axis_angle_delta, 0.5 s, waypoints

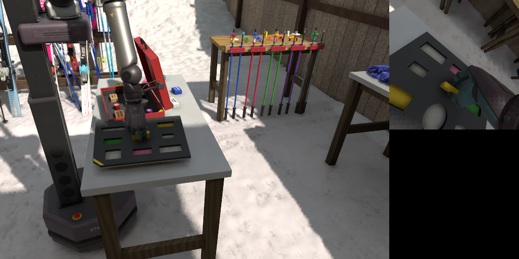R 256 -450 874, 5 37 -93, -13 -92 -37, 10, tips 16 35 123, 24 61 126, 6 60 125, -10 42 56, -22 42 51. Base. Camera 83 -1382 1471, 34 78 -52, 92 -38 3

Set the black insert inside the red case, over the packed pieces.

position: -5.9 9.7 4.5; rotation: -0.05 0.01 1.00 33.8; gripper: 0.0; thumb: 0.1 1.4 -0.4; index: -0.1 -0.9 -0.3; middle: 0.0 -0.7 -0.4; ring: 0.0 0.0 0.0; little: 0.1 -0.1 0.1
base: 0.0 0.0 0.0
